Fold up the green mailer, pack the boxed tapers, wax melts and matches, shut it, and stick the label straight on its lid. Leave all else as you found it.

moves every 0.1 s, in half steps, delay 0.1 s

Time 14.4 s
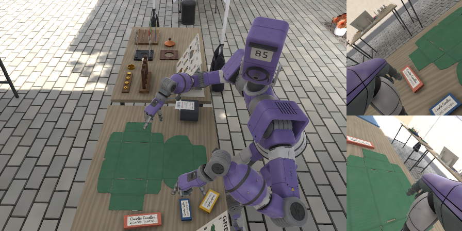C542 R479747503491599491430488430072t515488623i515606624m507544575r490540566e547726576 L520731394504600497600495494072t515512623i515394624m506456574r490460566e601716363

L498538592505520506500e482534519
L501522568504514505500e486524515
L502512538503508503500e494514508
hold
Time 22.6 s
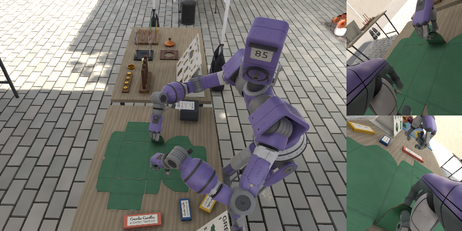C542 R486766496499600496490496401000t518537603i520554605m506543569r490540563e541727569 L498750429499600500581501442016t516477606i518435606m506456573r490460565e576729378

R507508523510480499500t500499502i499500502m500500505r500500502 L567466455500464497500r500500501
R505510514504488499500t501509497i502487494m500500501r500501498 L564466455500464497500
Rt502516492i504480489m500501498r500500497 L564466455502464499500
Ri503486491m500500497r500500497 L567466455499464498500
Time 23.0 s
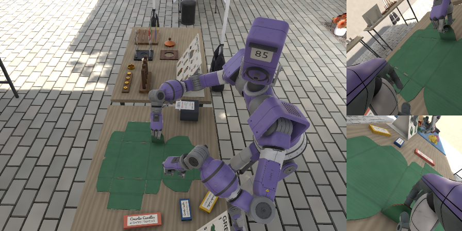C542 R486766499499600500500500400000t518538604i519553605m506543569r490541564e540725569 L512743418499600501594501466018t517476606i517430608m506456575r490460566e590724368

R502506499502502499500t502513493i503487493m500500497r500500497 L557472461499470498500
R502506499m500500497r500500497 L530486479500484497500
Rm500500497r500500497
Ri503487492r500501497
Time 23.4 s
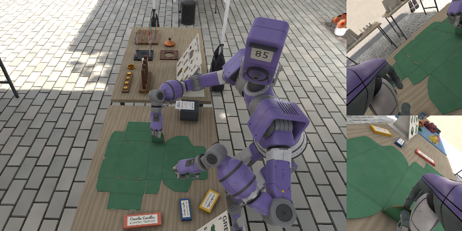C542 R487766499500600500500500400000t518538604i519553606m506544565r490540560e540725569 L520739413500600501598500480018t517476606i517430608m506456575r490460566e598719364

Rm500501498r500501497 L498500501500500500500
hold
hold
R500502500500514500500m500501499r500501499
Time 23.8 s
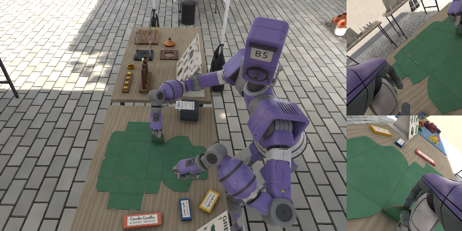C542 R487766499500600500500500400000t518538604i519553606m506545563r490541557e540725569 L520738413500600501598500480018t517476606i517430608m506456575r490460566e598719364

R498498501500530500500
R498498501502536499500
R499500498500538500500t502515492i503485491r500501499
R498500494500540500500
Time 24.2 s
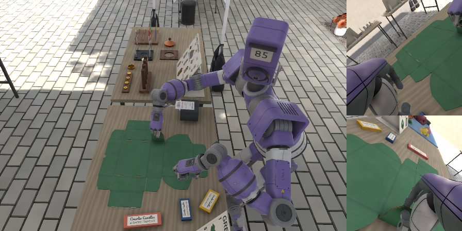C542 R486766499500600500480500402000t517538605i519553607m506545563r490542556e543726572 L520738413500600500598500480018t517476606i517430608m506456575r490460566e597719364

R499500490500538500500
R501502486501538502500t503516490i503484488
R502502485501540502500
R504502480500538500500
